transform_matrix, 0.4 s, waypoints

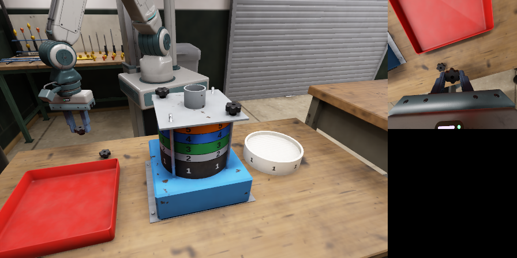R 263 -367 131, -1 0 -100, -53 -85 0, 33. Base. Camera 943 -386 461, -72 48 -50, 55 83 1
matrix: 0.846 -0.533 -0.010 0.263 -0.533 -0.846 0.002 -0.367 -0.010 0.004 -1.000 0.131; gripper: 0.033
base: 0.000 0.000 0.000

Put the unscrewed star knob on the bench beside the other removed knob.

matrix: 0.497 -0.868 -0.005 0.251 -0.868 -0.497 -0.005 -0.372 0.002 0.007 -1.000 0.034; gripper: 0.024
